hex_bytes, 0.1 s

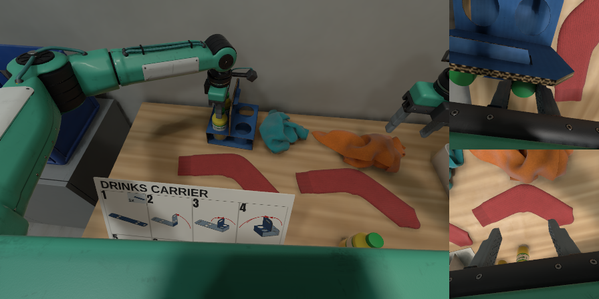R 446 416 336, 0 100 0, 98 0 -19, 70. L -15 536 515, -1 100 0, -19 0 -98, 33. Base. Camera 681, 0 83 55, 100 0 0

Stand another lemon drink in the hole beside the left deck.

8008008008008008005E2800800800800800800FFF800800800
